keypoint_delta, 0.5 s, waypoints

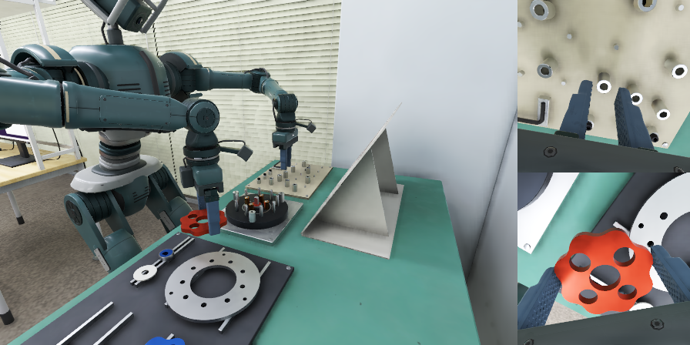R -114 284 506, -1 100 -1, 38 -1 -92, 92. L 84 315 910, 0 100 0, -47 0 -89, 25. Base. Camera 363, -1 35 94, 100 3 0

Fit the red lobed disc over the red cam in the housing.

R589500622505499492497500511 L500500500 B500500500
